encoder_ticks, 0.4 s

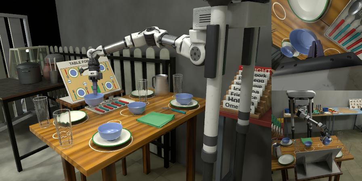R joints 15 104 -115 66 -51 76 -6, 818 205 887, -19 18 -96, 70 -66 -26, 4. Torso joints 636. Base. Camera -231 838 1216, 71 -65 -27, -68 -73 -5
2215,3227,745,2796,1468,2909,1980,4,636,0,0,2048

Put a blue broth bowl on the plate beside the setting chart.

2065,3167,666,2595,1507,2789,2370,0,635,0,0,2048
